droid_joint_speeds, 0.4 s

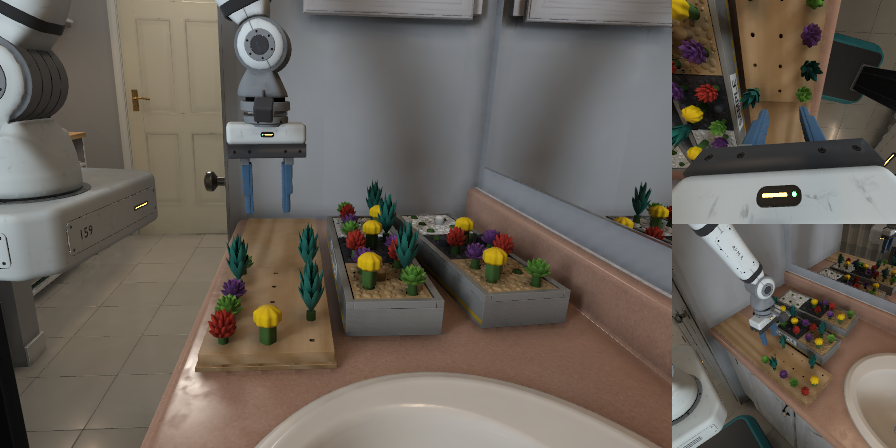R joints -6 18 136 1 25 78, 414 38 131, 0 1 -100, -95 -30 -1, 44. Torso joints 554. Base. Camera 577 -630 302, -8 96 -28, 100 9 2

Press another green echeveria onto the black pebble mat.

[0.06, -0.09, 0.24, -0.02, -0.15, -0.06, 0.60, 0.000, 0.000, 0.000, 0.000]
